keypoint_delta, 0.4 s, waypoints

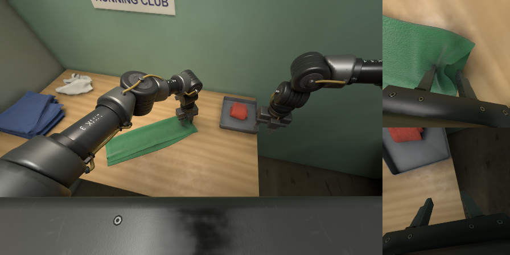R 311 518 321, 0 100 0, 97 0 -26, 60. L -27 664 460, -5 100 -3, 91 6 41, 43. Base. Head 0 57. Camera 1531, 0 84 54, 100 0 0

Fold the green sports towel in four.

R500500500 L498503498488500497506500505 B500500500
